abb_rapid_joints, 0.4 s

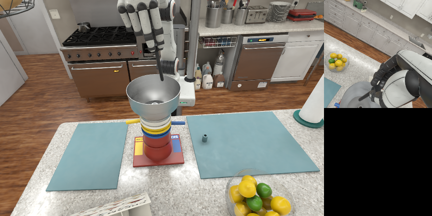R joints 12 7 53 -12 102 -44, 602 -9 1456, 2 16 -99, 99 12 4, 11, tips 23 51 176, 34 81 177, 8 86 178, -15 61 79, -31 60 72. Torso joints 529. Base. Camera 1152 64 1653, -76 -9 -64, -9 100 -3
MoveAbsJ [12.2,6.8,53.1,-12.5,101.9,-43.8], vmax, fine, tool0;
g_MoveTo 11.5;
Set_thumb [22.6,50.8,175.7];
Set_index [33.6,80.8,176.8];
Set_middle [8.0,86.2,177.6];
Set_ring [-14.6,60.8,79.3];
Set_little [-31.3,59.7,71.8];
Set_torso [529.4];
Set_base [0.0,0.0,0.0];

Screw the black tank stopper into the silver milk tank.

MoveAbsJ [7.7,7.4,52.4,-22.7,99.7,-41.5], vmax, fine, tool0;
g_MoveTo 0.0;
Set_thumb [22.8,65.2,170.6];
Set_index [32.5,76.2,175.6];
Set_middle [7.9,76.2,173.1];
Set_ring [-14.2,60.6,79.0];
Set_little [-30.6,59.7,71.7];
